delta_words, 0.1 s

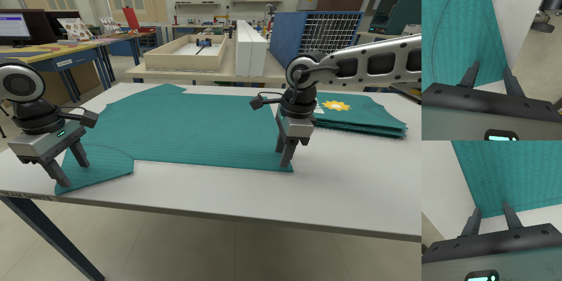R 183 296 349, 0 100 0, 12 0 99, 46. L -315 297 292, 0 100 0, -12 0 -99, 51. Base. Head 6 36. Camera 1124, 0 58 81, 100 0 0

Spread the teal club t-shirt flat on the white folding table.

R down 3 L down 3 B500500500 E501501
